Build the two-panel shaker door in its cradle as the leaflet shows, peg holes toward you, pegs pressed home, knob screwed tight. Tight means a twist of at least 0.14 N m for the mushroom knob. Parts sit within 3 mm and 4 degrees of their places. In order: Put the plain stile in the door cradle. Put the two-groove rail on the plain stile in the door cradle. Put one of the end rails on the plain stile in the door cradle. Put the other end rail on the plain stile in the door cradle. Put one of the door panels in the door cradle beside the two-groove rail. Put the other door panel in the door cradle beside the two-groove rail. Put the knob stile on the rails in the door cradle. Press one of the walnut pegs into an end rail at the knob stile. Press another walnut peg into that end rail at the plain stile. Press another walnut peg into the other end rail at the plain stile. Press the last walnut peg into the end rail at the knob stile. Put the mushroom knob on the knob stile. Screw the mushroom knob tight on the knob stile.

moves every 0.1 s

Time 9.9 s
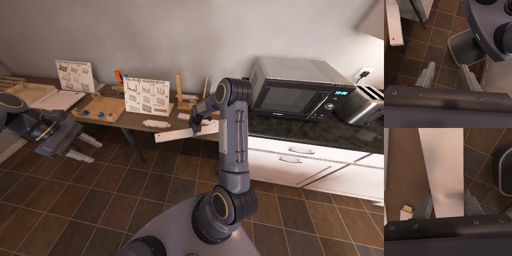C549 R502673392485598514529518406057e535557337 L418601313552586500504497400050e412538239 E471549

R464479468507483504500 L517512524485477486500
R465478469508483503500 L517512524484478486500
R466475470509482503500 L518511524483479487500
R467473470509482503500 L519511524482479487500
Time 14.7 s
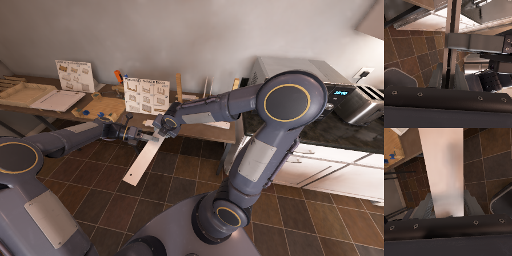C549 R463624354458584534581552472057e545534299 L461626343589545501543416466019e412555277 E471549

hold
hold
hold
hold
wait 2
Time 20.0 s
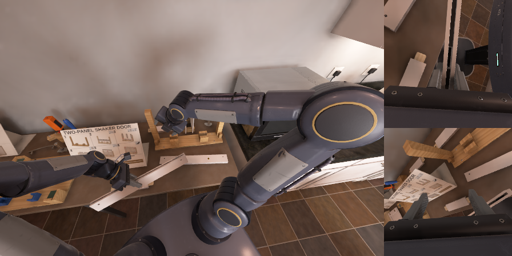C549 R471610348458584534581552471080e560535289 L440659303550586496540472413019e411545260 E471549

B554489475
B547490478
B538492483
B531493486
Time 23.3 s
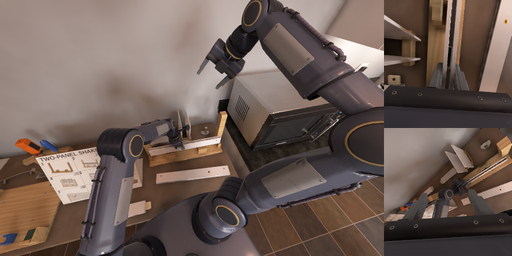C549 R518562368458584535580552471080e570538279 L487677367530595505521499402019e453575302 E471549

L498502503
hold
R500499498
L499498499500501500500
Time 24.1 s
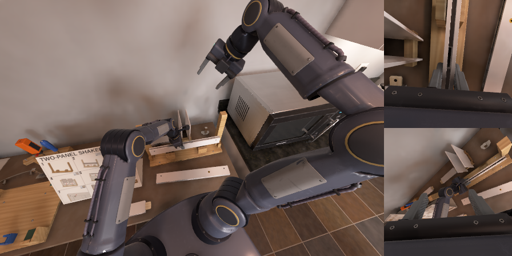C549 R518562368458584535580552471080e570538279 L487679368530595506521500402019e453577303 E471549

L499502501501499500500
L499504500
L499504500
L500504499
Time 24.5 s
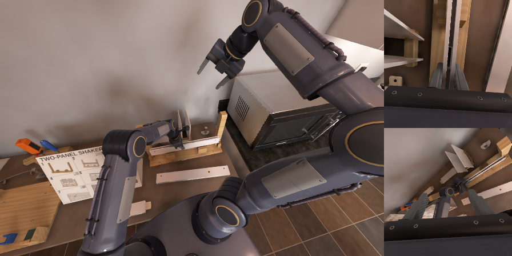C549 R518562368458584535580552471080e570538279 L487681369529595507522500402019e453578304 E471549

L500504499
L500505498
L500504499
L499504499
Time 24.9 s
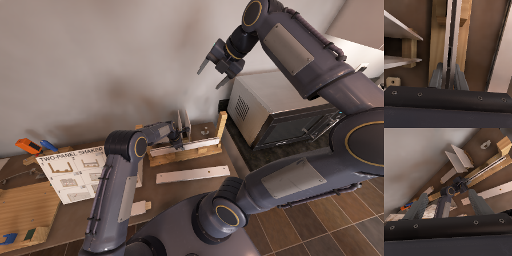C549 R518562368458584535580552471080e570538279 L487683369529595507522500402019e453579304 E471549

L499504499
L499504498
L500504498
L500504499
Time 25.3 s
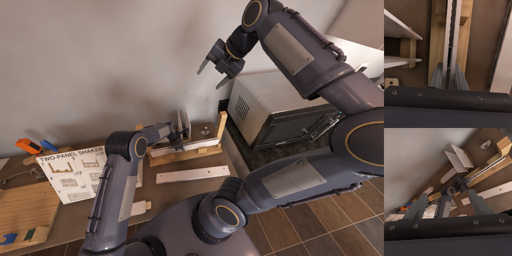C549 R518562368458584535580552471080e571538279 L487685369530595507522500402019e453581305 E471549

L500505499
L500505499
L501504499
L501503499
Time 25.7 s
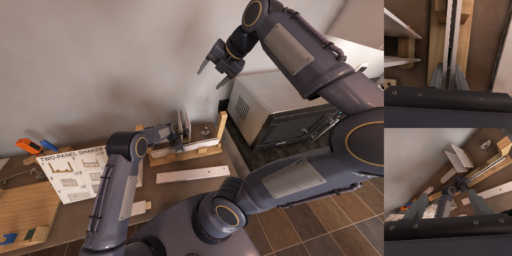C549 R518562369458584535580552471080e571538279 L487687369530595507522500402019e453582306 E471549

L501503499
L501504499
hold
L500499499500500500500
hold
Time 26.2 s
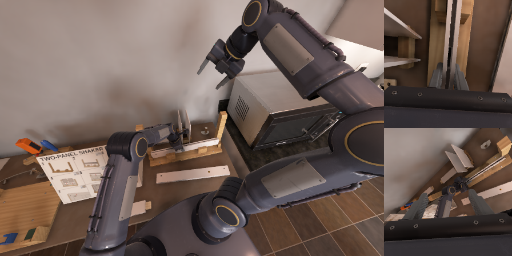C549 R518562369458584535580552471080e570538279 L487687369530595507522500402019e453583306 E471549

hold
L501499499
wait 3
L501500499500500501500
L501501499
L501502499500500502500
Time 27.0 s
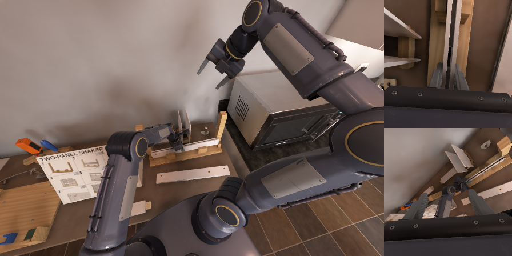C549 R518562369458584535580552471080e571538279 L487687369530595507522500402019e453583306 E471549

L501503499499500503500
L501504499
L501505499500500502500
hold
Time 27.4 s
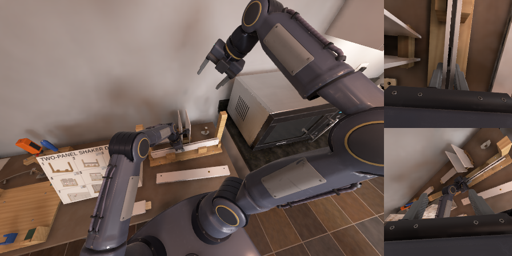C549 R518562369458584535580552471080e571538280 L487688369528596506522500402019e454583306 E471549

L501506499
L500499499500500500500
hold
hold
hold
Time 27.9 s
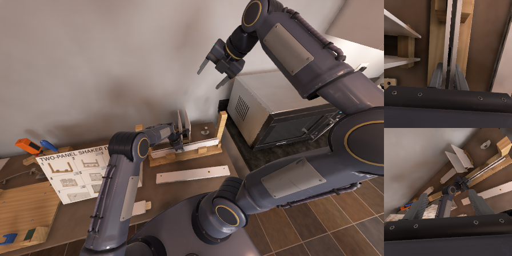C549 R518562369458584535580552471080e570538279 L487687369528596506522500402019e454582306 E471549

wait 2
L501499499500500501500
hold
L500499499
hold
L499499498
L499500498500500501500
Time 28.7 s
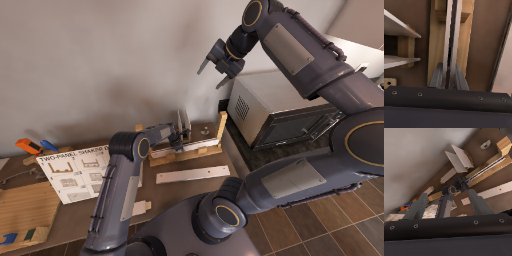C549 R518562368458584535580552471080e570538279 L487688369528596506522500402019e454582306 E471549

L499501499500500502500
L500501499
L500500499500500501500
L499500499
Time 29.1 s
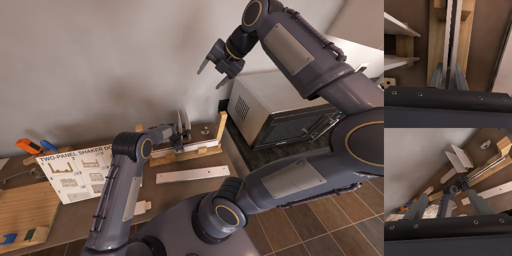C549 R518562368458584535580552471080e570538279 L487689369525597506522500402019e456583306 E471549

L499500499
L499501499
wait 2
L500500499500500500523
L501499499500500501500
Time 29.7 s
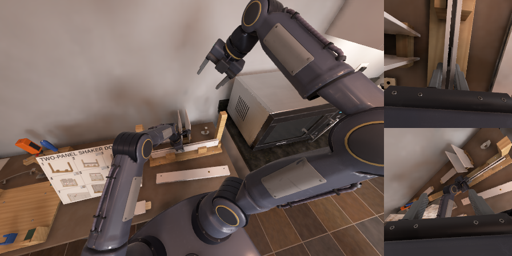C549 R518562369458584535580552471080e570538279 L487689369525597505522500402019e456583306 E471549

hold
hold
hold
hold
hold
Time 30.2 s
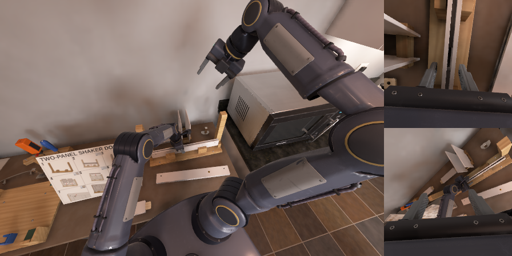C549 R518562368458584535580552471080e570538279 L487689369524597505522500402042e457583306 E471549

R501499500 L499497498
R511497509 L496489498
R520494519 L493479497
R524492522 L490470497
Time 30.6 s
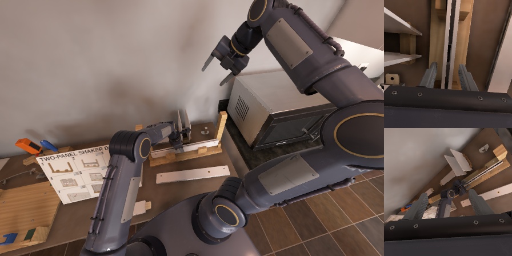C549 R523561374458584534580552471080e568537281 L485683368524597506522500402042e456580304 E471549

R521493518 L488465495501501500537
R514495510 L483464484502507500500
L479469472504515499500
L477479467507523499500
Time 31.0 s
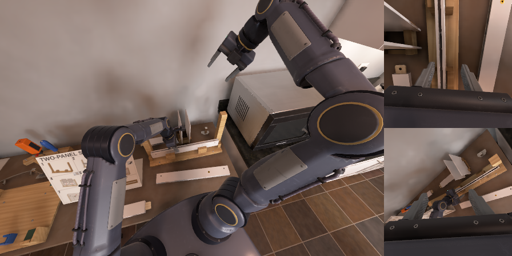C549 R528560378458584534580552471080e564536284 L479671363525597506512503401052e449567298 E471549

L476489467509528498500
R499499499 L476495467509531499500
L475497468510531499500
L476499469510530499500
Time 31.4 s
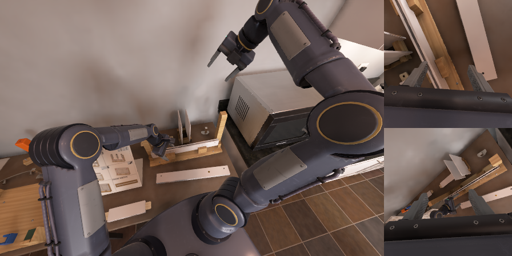C549 R528560378458584534580552471080e564536284 L469668350530595508471517406079e434559291 E471549

L474501468511531499500
L474502469511531499500
L474503469511530499500
L474503470512530499500
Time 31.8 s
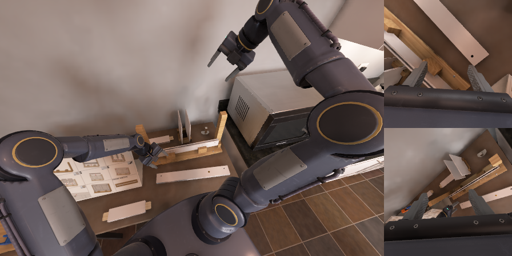C549 R528560378458584535580552471080e565536284 L457669336535593509432532435079e417557283 E471549

L474504470512530499500
L474505470513530499500
L474506470513530499500
L474506470514530500500
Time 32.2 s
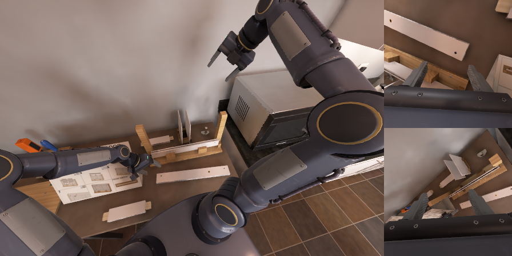C549 R528560378458584535580552471080e565536284 L447672325541591510412542476079e401559274 E471549

L473506470514530500500
L474507471514529500500
L474508470515529500500e463518466
L475508470515529500500
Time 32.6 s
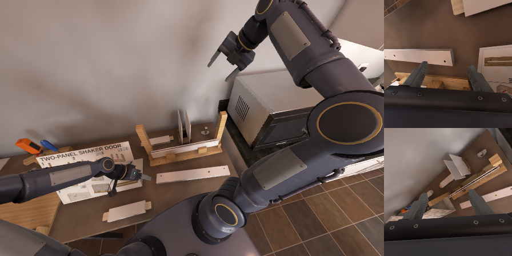C549 R528560378458584534580552471080e565536284 L436675313545588511412542522079e386565261 E471549

L474508470516529500500
L475509471516529500500
L475509471516528500500
L475510470516528500500
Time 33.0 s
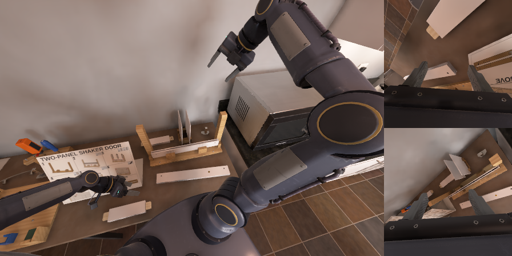C549 R528560378458584535580552471080e565536284 L427678303550586512427534559079e374573245 E471549

L475510470517528500500
L476511471518528501500
L476512471518528501500
L476514470517526501500
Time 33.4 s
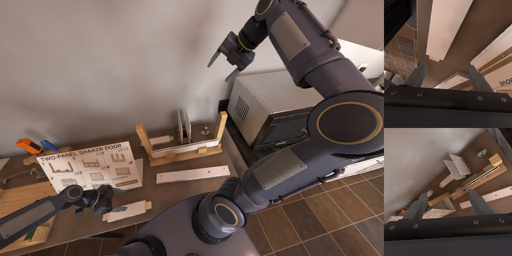C549 R528560378458584535580552471080e565536285 L415683290555583512461512591079e367583227 E471549

L476515470515522500500
L481515476510514500500
L487514482505508500500
L494508491
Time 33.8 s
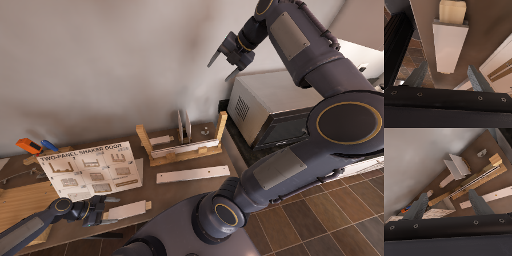C549 R528560378458584535580552471080e565536285 L408689281557581512478501598079e366591215 E471549

L498503496
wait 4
L501499499
L502499499
hold
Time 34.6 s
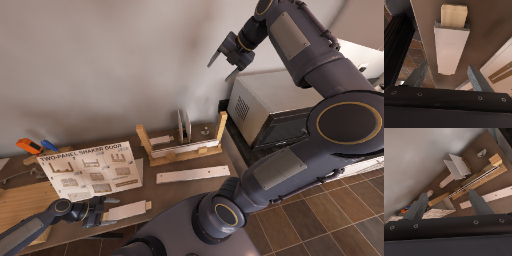C549 R528560378458584535580552471080e565536285 L408690281557581512478501598079e366591215 E471549

L501499499
hold
hold
L501507499
L501516499
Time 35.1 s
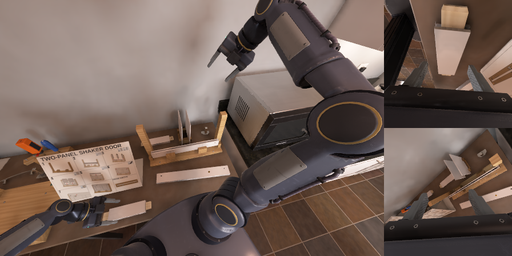C549 R528560378458584535580552471080e565536285 L408691281557581512478501598079e365592215 E471549

L501521499
L500521499
L501518499
L501514499
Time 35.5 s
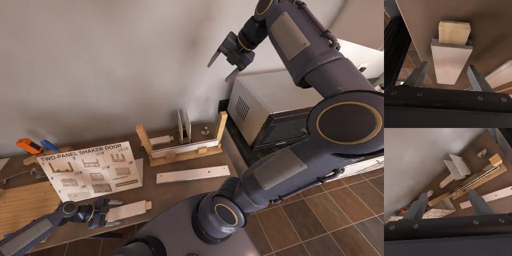C549 R528560378458584535580552471080e565536285 L408700280557581512478501598079e364599217 E471549

L501508499
hold
hold
L500499499500500501460
L500499500500500501460
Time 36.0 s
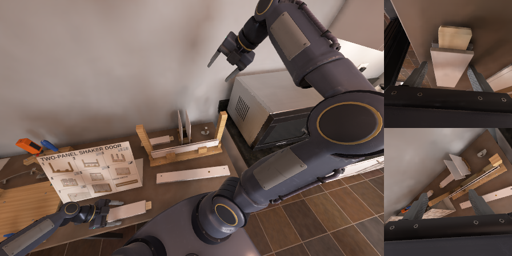C549 R528560378458584535580552471080e565536285 L408701280557582512478501598079e363600217 E471549

L501499500500500500460
hold
hold
L500500499501500500460
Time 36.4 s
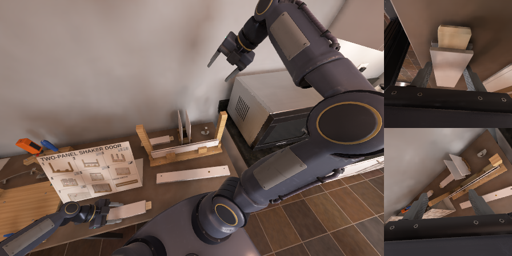C549 R528560378458584535580552471080e565536285 L408701281557581512478501598057e363600218 E471549

L500500499501500500460
L500500499500500500490
L500500499500500500490
L500500499500500500490
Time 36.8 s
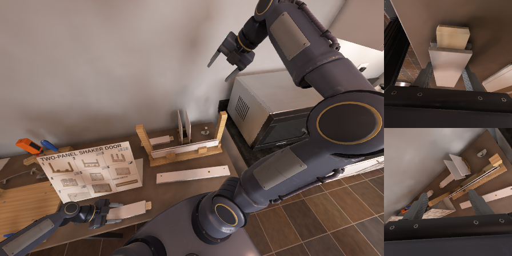C549 R528560378458584535580552471080e565536285 L408701281557581512478501598057e363600217 E471549

hold
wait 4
L501489499
L501478499
L501468500e506478490
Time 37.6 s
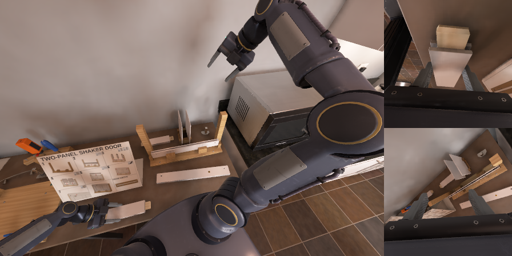C549 R528560378458584535580552471080e565536285 L408699280557582512478501598057e364596216 E471549

L502464501501500500500
L508461511504502503500
L516459522508505506500
L521461531514508510500
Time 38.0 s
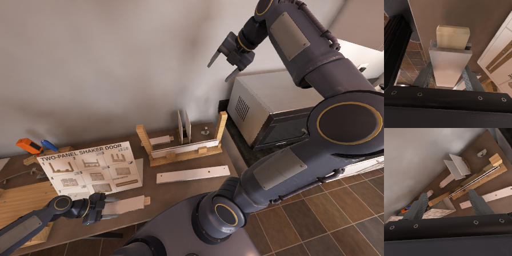C549 R528560378458584535580552471080e565536285 L410684284554583514480496598057e368585216 E471549

L522465533518509513500
L522467534519511516500
L522467536519511517500
L522468537517511518500
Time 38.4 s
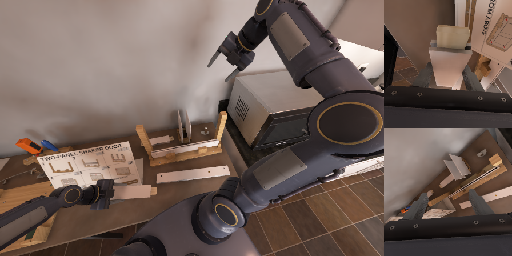C549 R528560378458584535580552471080e565536285 L419668299538587530500468595057e374570223 E471549

L523469538517512519500
L523471536515512520500e538457536
L524471536514511521500e544460535
L526470537514511522500
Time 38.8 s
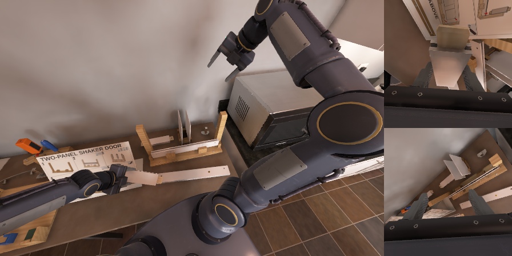C549 R528560378458584535580552471080e565536285 L429656315519587545527452583057e389552238 E471549

L527471536512511522500
L527471536511511523500
L527472536511510523500
L530472536510510524500
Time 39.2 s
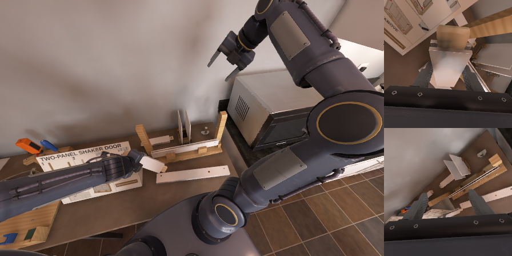C549 R528560378458584535580552471080e564536285 L440645330499582557555453569057e401546251 E471549

L531474534508510524500
L532476532506509525500
L533476532506509526500
L535477530505508527500
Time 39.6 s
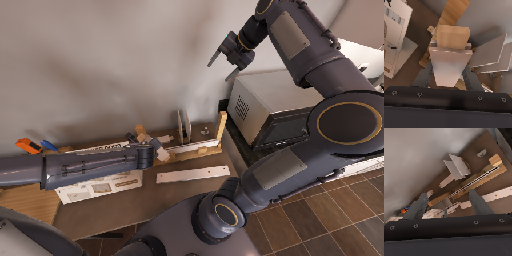C549 R528560378458584535580552471080e565536284 L453635344480572566577470556057e413547267 E471549

L536478529504507526500e543509541
L536481525502505523500
L536484522502504519500
L530489516501503512500
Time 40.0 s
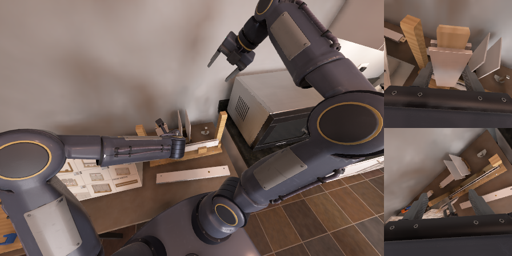C549 R528560378458584535580552471080e564536284 L468627355463560571587497549057e432550281 E471549

L522493510501502506500
L511496504
L504498500
hold
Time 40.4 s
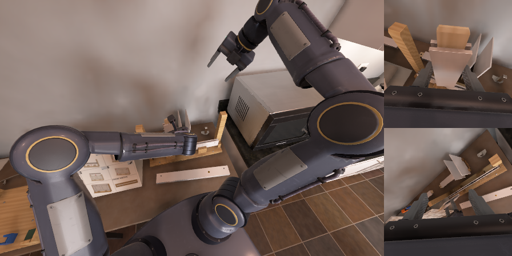C549 R528560378458584535580552471080e564536284 L474626358461557572588501547057e437552284 E471549

hold
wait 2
L498499498
hold
hold
